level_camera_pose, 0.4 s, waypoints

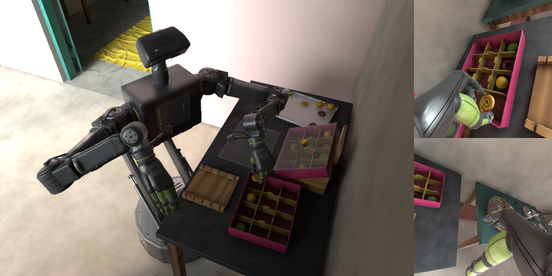R -145 816 599, 0 100 0, 61 0 -79, 96, tips 15 -12 123, 21 106 124, 4 106 125, -13 107 122, -28 104 102. L 183 975 799, -3 100 4, -40 -4 92, 23, tips 14 -19 125, 15 -70 126, 7 -44 68, -10 -42 60, -22 -40 55. Base. Camera 1053, -1 69 72, 100 2 0
R464704400500600500561500421096t500500500i500500500m500500500r500500500l500500500 L546744450497600504460496592023t500500500i500500500m500500500r500500500l500500500 B500500500

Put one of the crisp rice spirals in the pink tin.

L546751450497600504460495592009t500494499i501507499m500500499
